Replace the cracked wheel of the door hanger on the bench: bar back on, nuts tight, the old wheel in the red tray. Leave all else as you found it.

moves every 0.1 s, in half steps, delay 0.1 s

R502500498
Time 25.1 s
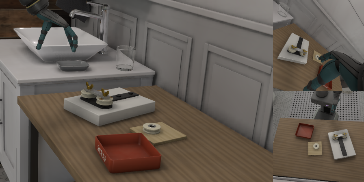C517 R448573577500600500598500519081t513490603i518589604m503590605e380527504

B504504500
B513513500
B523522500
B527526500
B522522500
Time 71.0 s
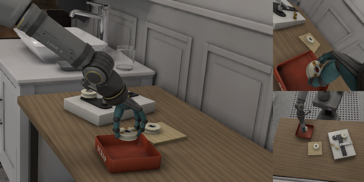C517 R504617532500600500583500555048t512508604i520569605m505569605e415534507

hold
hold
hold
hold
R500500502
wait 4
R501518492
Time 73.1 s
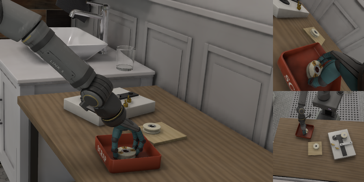C517 R504631531500600500583500555048t512508604i520569605m505569605e421538504

Rt500499500i500501500m500501500
Rt500499500i500501500m500501500
Rt500498500i500502500m500502500
Rt500498500i500502500m500502500
Rt500495500i500505500m500506500
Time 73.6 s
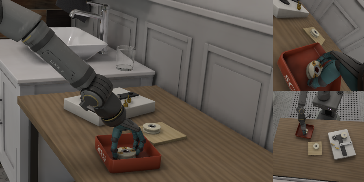C517 R504631531500600500583500555053t512506605i520571605m505571606e421538504

Rt501493500i500507500m500507500
Rt501495500
hold
R500498500
R500484500
R502466500
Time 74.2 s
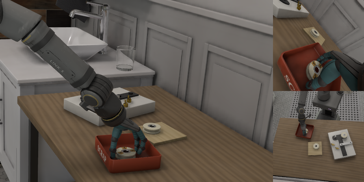C517 R504631531500600500583500555066t513500605i520578606m505578606e421538504

R505448509
R511440524
R525450554
R537466584
R548486608
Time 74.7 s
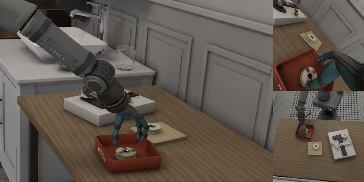C517 R505621534500600500583500555066t513500605i520578606m505578606e418536507

R550496616
R550500618
R548500618
R547502614
R544504603
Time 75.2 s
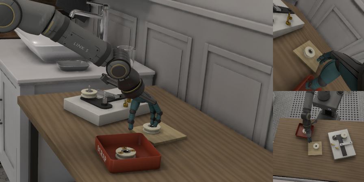C517 R516619558500600500583500555066t513500605i520578606m505578606e427542519

R535506582
R526504558
R514502532
hold
R501500504
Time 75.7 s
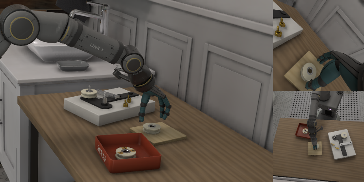C517 R523620574500600500583500555066t513500605i520578606m505578606e433551529

hold
hold
R500512498
R500524498
R500538498
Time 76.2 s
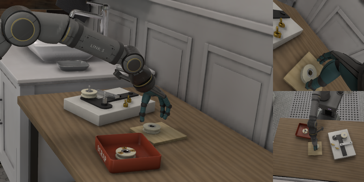C517 R523621576500600500583500555066t513500605i520578606m505578606e433551530

R500540498
R500536498
R500526498
R500514500
hold
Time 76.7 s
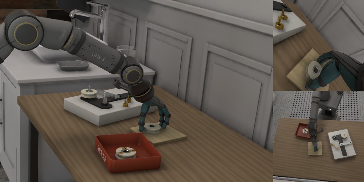C517 R523629575500600500583500555066t513500605i520578606m505578606e435554530

hold
R498500498
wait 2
Rt500502500i500498500m500498500
Rt500505500i500496500m500495500
Ri500496500
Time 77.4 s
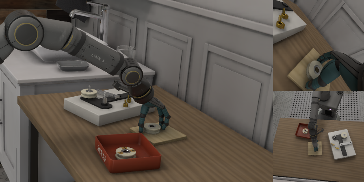C517 R523629575500600500583500555066t513500605i520578605m505578606e435554530

Rt500504500i500496500m500495500
Rt500504500i500496500m500495500
Rt500504500i500496500m500495500
Rt500504500i500496500m500495500
Rt500501500i500496500m500498500
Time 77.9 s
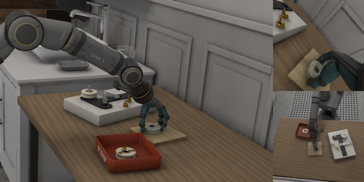C517 R523629575500600500583500555051t513506605i520571605m505570606e435554530

Rt500499500i500495500m501500500
Rt500501500i500500499m500499500
Rt500508500i500499500m500496499
Rt501515499i500496500m500493499
R500496500t501518498i499493500m500491498
R495480503500498500500i499492499
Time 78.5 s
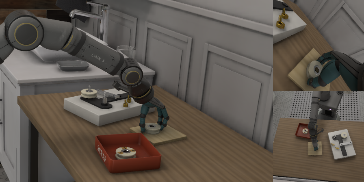C517 R523629575500600500583500555049t513507605i520569605m505569605e435554530

R484460510500496500500t500517498i499491499m500489498
R460444529500492500500
R433436547500490500500m500490498
R411436562500490500500
R400438569500490500500
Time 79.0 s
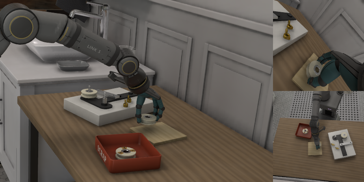C517 R519623578500600500582500557048t513508605i520568605m505569605e431549530

R397442570500490502500
R397444572500488502500
R400454569500488502500
R404466565500488500500
R422482552500490500500
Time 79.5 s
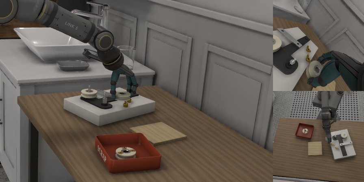C517 R496610595500600500576500564048t513508605i520568605m505569605e417539533

R444492539500490500500
R469498520502492502500
hold
hold
hold
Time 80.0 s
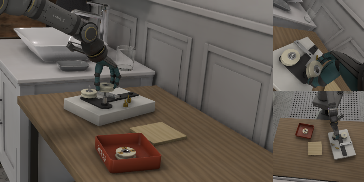C517 R484608603500600500572500569048t513508605i520568605m505569605e412536533

hold
hold
hold
R502498498
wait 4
R501500496
R499504496
R498506498
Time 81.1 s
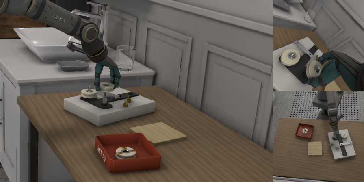C517 R485608603500600500572500569048t513508605i520568605m505569605e412536533

R500510498
R500512498
R500514498
R500512498
R500512498
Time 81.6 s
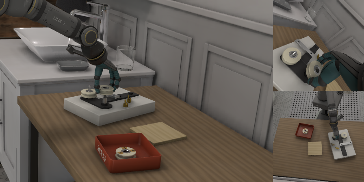C517 R484610603500600500572500569048t513508605i520568605m505569605e412537533

R500512498
R500512498
R502512498
R502512498
R500512498
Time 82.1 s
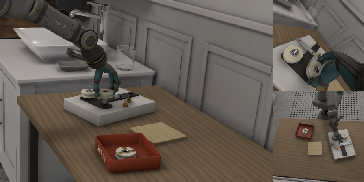C517 R484613603500600500572500569048t513508605i520568605m505569605e413537534

R500512498
R500512498
R500512498
R500514498
R500512498
